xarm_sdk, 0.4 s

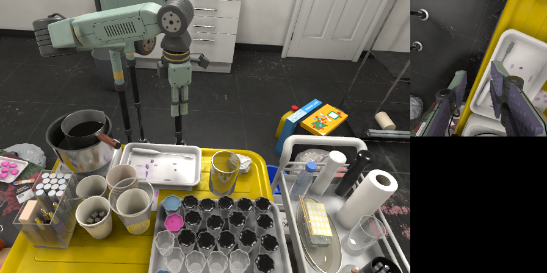R 628 184 1007, -1 0 -100, 94 35 -1, 30. Camera 1228 235 1480, -71 4 -70, 0 100 6
arm.set_servo_cartesian([628.5, 184.1, 1006.9, -179.6, -0.2, 110.2])
arm.set_gripper_position(211)

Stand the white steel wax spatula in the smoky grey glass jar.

arm.set_servo_cartesian([689.8, 161.7, 946.6, -179.9, 0.0, 92.0])
